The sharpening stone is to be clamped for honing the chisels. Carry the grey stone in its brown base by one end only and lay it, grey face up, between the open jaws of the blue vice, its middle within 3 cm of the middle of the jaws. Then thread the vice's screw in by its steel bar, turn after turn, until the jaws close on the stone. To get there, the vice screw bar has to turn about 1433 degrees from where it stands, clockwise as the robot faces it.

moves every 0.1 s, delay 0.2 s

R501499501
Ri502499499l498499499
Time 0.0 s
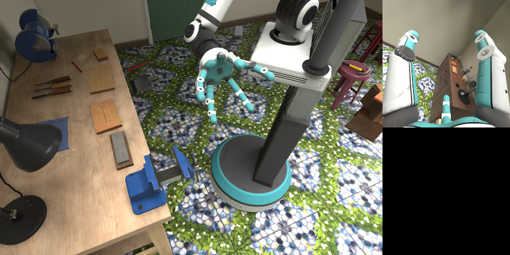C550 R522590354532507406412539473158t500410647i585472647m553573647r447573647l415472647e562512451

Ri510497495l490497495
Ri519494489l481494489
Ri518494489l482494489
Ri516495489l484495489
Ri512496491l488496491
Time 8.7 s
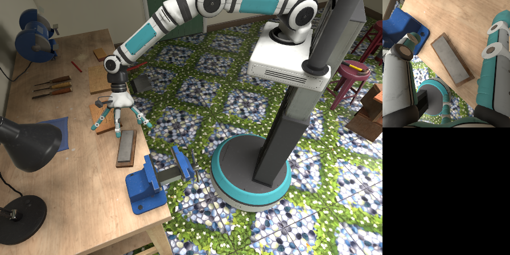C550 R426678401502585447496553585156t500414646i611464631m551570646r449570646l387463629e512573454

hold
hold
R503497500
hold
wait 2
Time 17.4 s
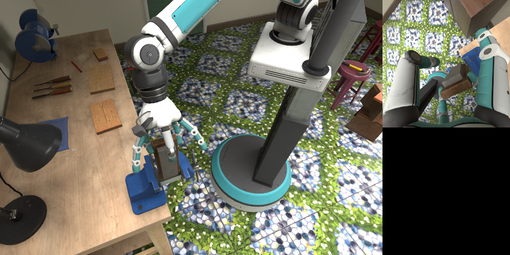C550 R481623335515591461466542585079t500466643i589471645m540537646r460537646l411471645e545536426

hold
hold
hold
hold
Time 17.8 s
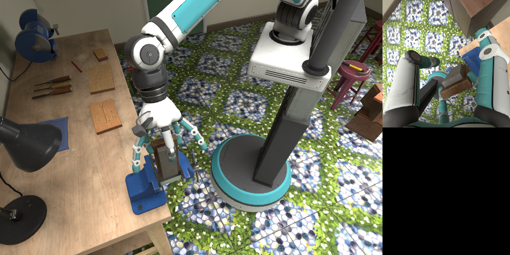C550 R481623335515591461466542585079t500466643i589471645m540537646r460537646l411471645e545536426

R502498501
R503501499
R504505498
R503512498
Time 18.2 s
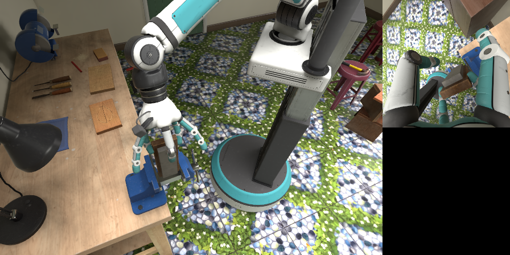C550 R481623335515591461466542585079t500466643i589471645m540537646r460537646l411471645e545536426

R502519500
R501526501
R501531502
R501535503
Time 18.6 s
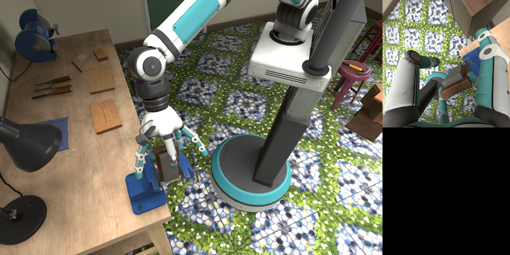C550 R482630334515591461466541585079t500466643i589471645m540537646r460537646l411471645e544538424

R500534506498500500500
R495524518496500499500
R490513531494500498500
R486505539492500498500
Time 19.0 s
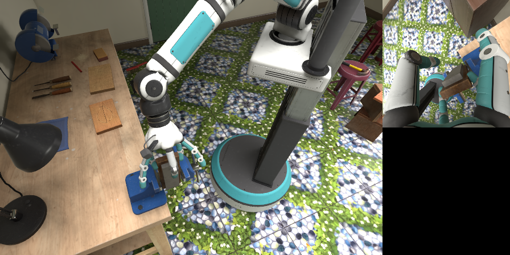C550 R481646335516590460467543584079t500466643i589471645m540537646r460537646l411471645e541544422

R485504543491500497500
R484507544490500496500
R485512543489500495500
R486519541488500495500
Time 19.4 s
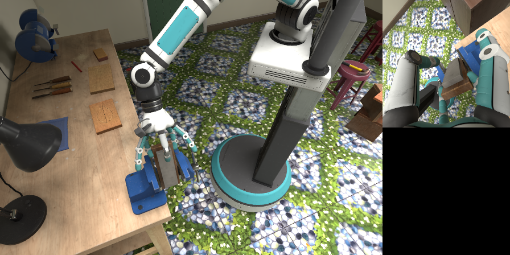C550 R475649352520583448469555577079t500466643i589471645m540536646r460536646l411471645e536542431

R487524538488500495500
R489528533488500495500
R491530527489500496500
R496531516490500496500
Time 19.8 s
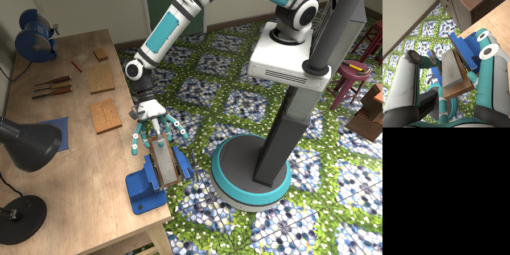C550 R468658368526570434474571565079t500466643i589471645m540536646r460536646l411471645e526548440

R500529505491500497500
R503524498493500498500
R504518494495500498500
R506512489
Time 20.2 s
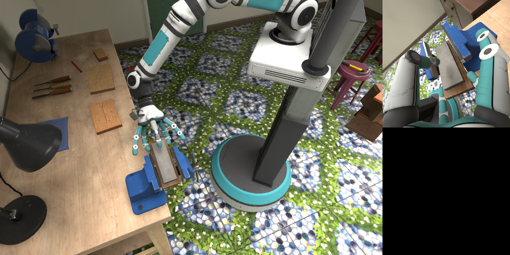C550 R466672373530558424478582554079t500466643i589471645m540536646r460536646l411471645e517562445

R508506485
R508502485
R507501487
R505499493
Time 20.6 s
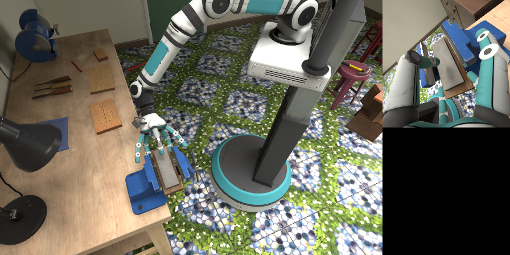C550 R468676368531555422480584551078t500466643i589471645m540536646r460536646l411471645e516569443

hold
hold
hold
hold
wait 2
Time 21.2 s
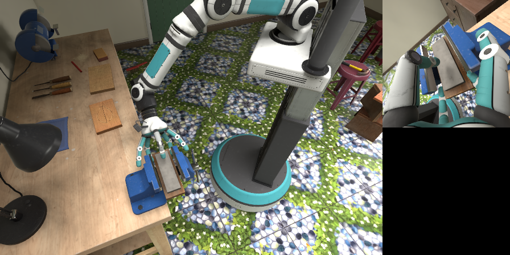C550 R469677365530555422480583551078t500466643i589471645m540535646r460535646l411471645e517569441

R502498500t500495502i503499499m488495499r512495499l498499499
R502497499t500475507i510497495m499509504r502508504l490497495
R502496499t500456506i517494490m511526503r489526503l482494490
R502495498t500454501i516495489m512535500r488535500
R502495498t500472497i512496491m509527497r491527497l488496491
R502495499t500485497i509497493m505516497r495516497l493498494
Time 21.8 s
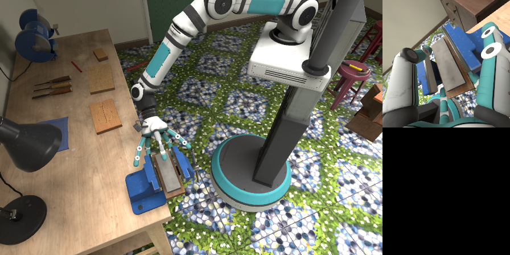C550 R469676365530555422480583551121t500432651i601467638m546552650r454552650l398467638e517568441

R501494503502502500500t500493498m502506499r498506499l496499496
R499493507506504501500i503499497
R498490513510506501500l496499496
R499488517513508501500t500501500l496498496
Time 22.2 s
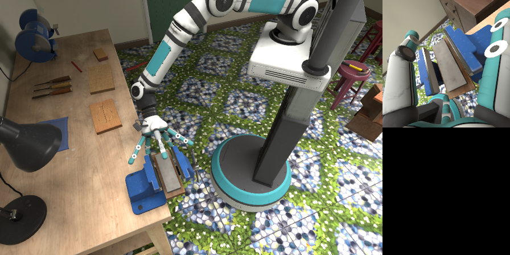C550 R469674365529557423481582554158t500409647i613464630m553574647r447573647l391465633e518566440

R502488519514509502500m500499500l494498494
R506488519514509502500i502499498l496498496
R513490517515508502500i502499498
R519493515515508503500l496499496
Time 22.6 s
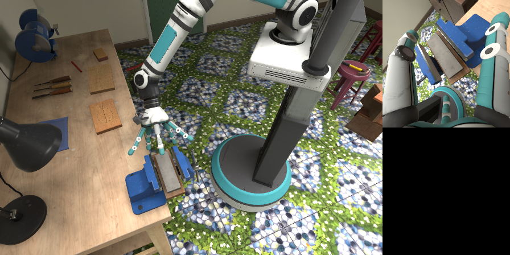C550 R469670372519571432487570570158t500410647i609465633m553573647r447573647l390464632e522554442

R526496510515507504500i504499496
R530499506515506504500
R533503502515505506500
R536506499514505508500
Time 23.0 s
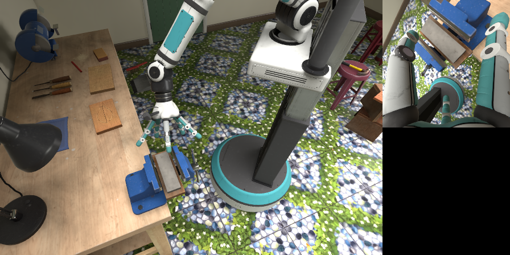C550 R477669378508585448493552585158t500410647i609465633m553572647r447573647l389464631e531540441

R539509496513504510500
R539510494511503512500
R535510494507501512500
R531510494505501510500
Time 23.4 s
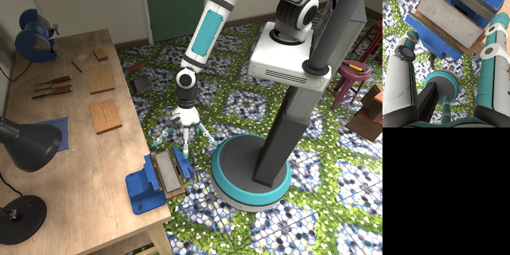C550 R492672378493594466494533594158t500410647i609465633m553572647r447573647l389464631e543531435

R528511495504501510500
R528514493502500510500
R530516491499499510500
R530518491497499510500
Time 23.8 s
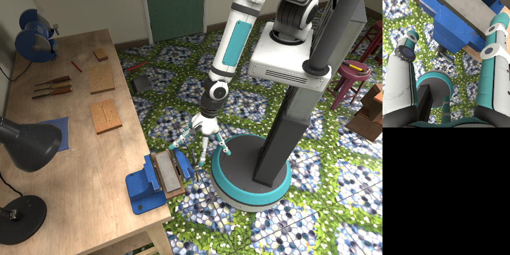C550 R505677375477593473490525596158t500410647i609465633m553572647r447573647l389464631e552528428

R531523489494498510500
R530528487491498510500
R522528487490500507500
R512524490490501504500
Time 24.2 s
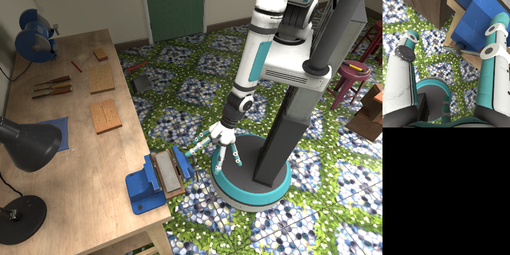C550 R517687370464587467484529594158t500410647i609465633m553572647r447573647l389464631e557533418

R504517494492501502500
R500510498495501501500
hold
R499500501
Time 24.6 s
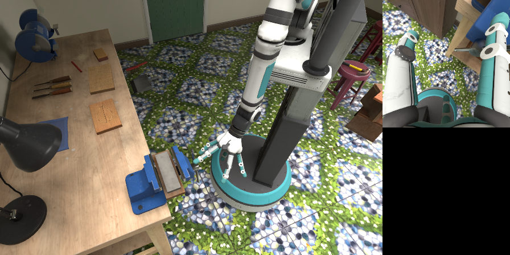C550 R522696365458580457483540590158t500410647i609465633m553572647r447573647l389464631e557545408

hold
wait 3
R499500501
hold
hold
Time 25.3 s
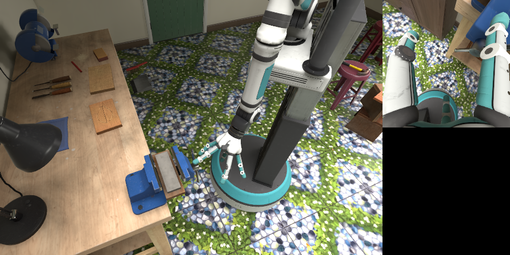C550 R522696365458579456483541590158t500410647i609465633m553572647r447573647l389464631e557546407

hold
R494500514
R487504527
R483515535
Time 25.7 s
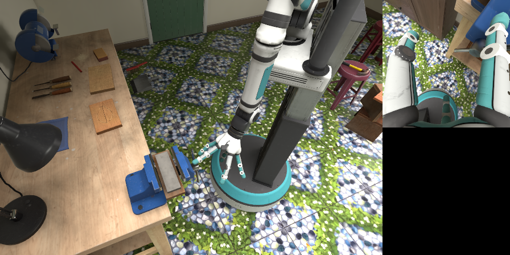C550 R521697366458579456483541590158t500410647i609465633m553572647r447573647l389464631e556546407

R484527535
R488542527i506502496
R492551513i505505497
R500551493i505506498
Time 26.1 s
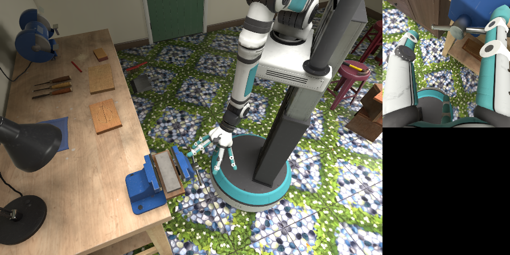C550 R515702377457579456481540590158t500410647i609458631m553572647r447573647l389464631e546551411

R508544476i502505500
R515529462500500498500i500505501
R518513453i496503504
R518492451i495502505
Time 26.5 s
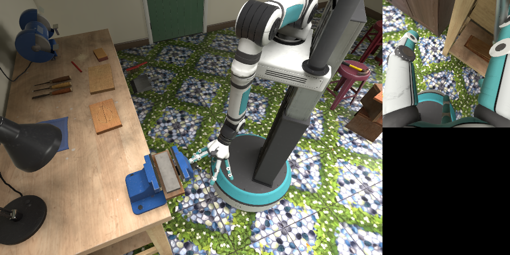C550 R515724374456578456483541590158t500410647i621463621m553572647r447573647l389464631e542572405

R517473456i494496504
R513457469i493494504
R507447484i497490501
R499446503i501489497
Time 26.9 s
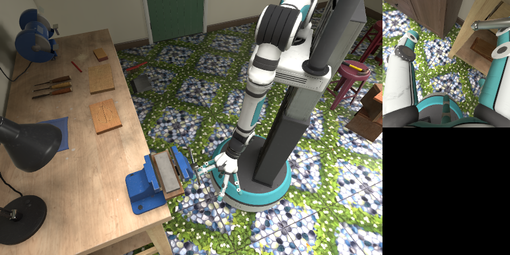C550 R522720357458579456486543589158t500410647i611475632m553572647r447573647l389464631e554571397

R490451520i508491493
R483466535i510491492
R479483544i514494490
R478505546i514496490
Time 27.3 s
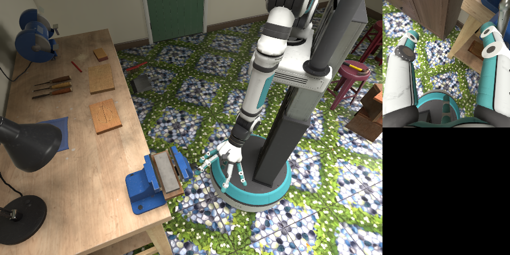C550 R521700361459580456483541590158t500410647i596466641m553572647r447573647l389464631e557552404

R480523542i513502491
R485539529i517504487
R491549515i511508493
R500551496i509509495
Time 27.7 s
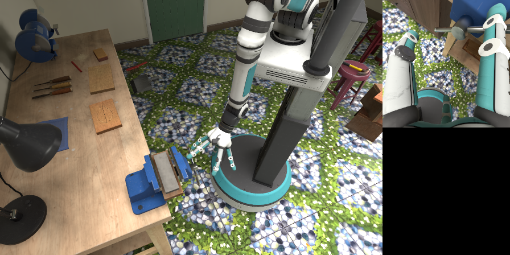C550 R513704378458579455481540590158t500410647i608453630m553572647r447573647l389464631e546551412

R507546478i505508498
R514531463
R517515454i498504504
R518494451i496503505
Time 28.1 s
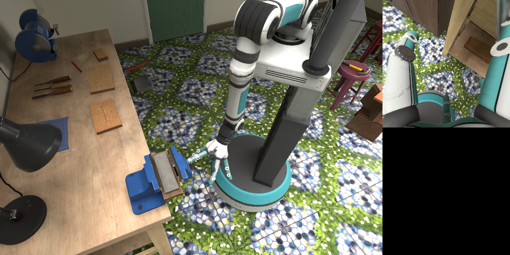C550 R513724374456578455482541589158t500410647i622463620m553572647r447573647l389464631e541571406

R517474454i496499504
R513457465i497495502
R508447481i497491500
R500446501i501488497
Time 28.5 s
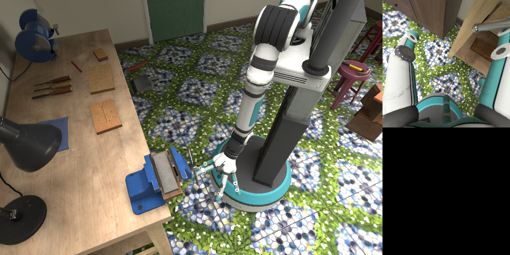C550 R520720357458579456486543589158t500410647i616476629m553572647r447573647l389464631e553572398

R491450519i507488492
R484463535i510488490
R479480544i514490486
R478503546i516494486
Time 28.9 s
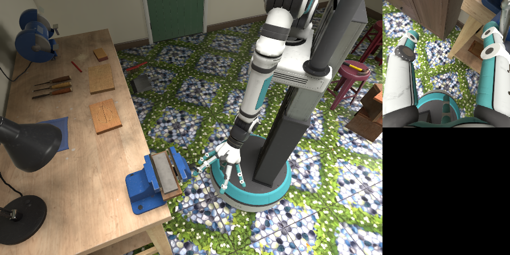C550 R520701360459580456484541590158t500410647i599467640m553572647r447573647l389464631e556552404

R480522543i515500488
R486538531i516503488
R492548516i512505490
R500550496i509505493
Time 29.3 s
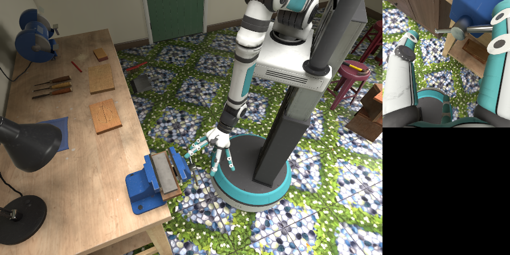C550 R512704377458579456481540590158t500410647i612454626m553572647r447573647l389464631e545551412

R506545479i502505499
R512533463i500504502
R517517453i498503504
R518495451i497500503
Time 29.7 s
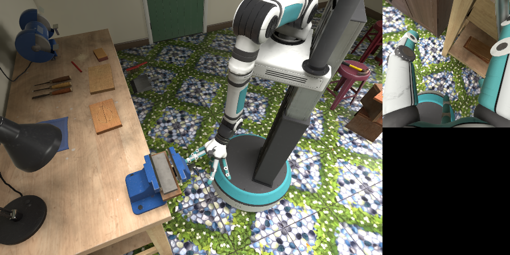C550 R512724374456578455483541589158t500410647i622461619m553572647r447573647l389464631e541571407

R517476454
R513458465i497493501
R508447479i498491500
R500445499i498489499
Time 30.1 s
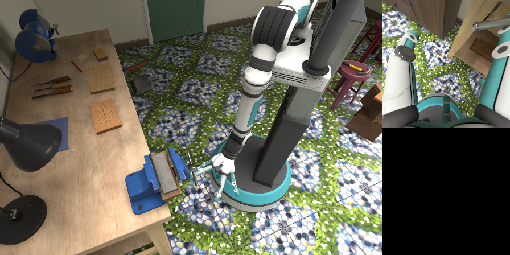C550 R519721357458579456486543589158t500410647i616472628m553572647r447573647l389464631e552572398

R492449517i504490494
R485463533i506492494
R481479544i512495490
R479501546i514496488
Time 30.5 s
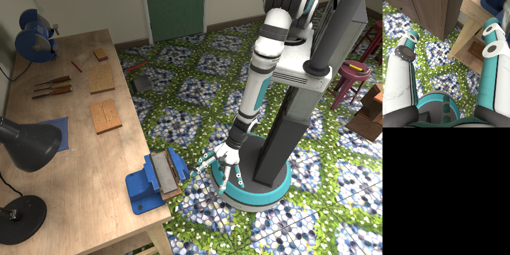C550 R519701359459580456483541590158t500410647i600463638m553572647r447573647l389464631e556553404

R480520543i514500488
R484537532i513503489
R490547518i513506490
R498550498i510507494
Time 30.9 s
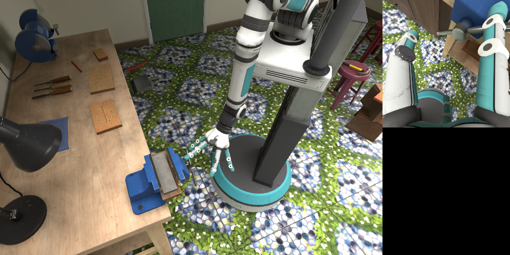C550 R512702375458579456481540590158t500410647i607453630m553572647r447573647l389464631e545551412

R505547481i507507496
R512534465i505505496
R517520455i503504498
R519498451i500502500
